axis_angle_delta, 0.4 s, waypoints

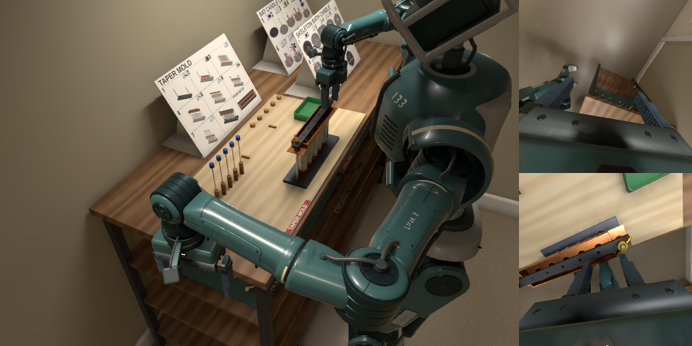R 291 -317 1050, 0 0 -100, -42 -91 0, 50. L 451 448 1108, 0 0 -100, 100 -8 0, 110. Base. Camera 202 854 1742, 21 -73 -65, -97 -23 -5

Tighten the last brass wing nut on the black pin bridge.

right position: 2.8 0.1 0.1; rotation: 0.03 0.02 1.00 10.2; gripper: 5.0
left position: 0.0 0.0 0.0
base: 0.0 0.0 0.0
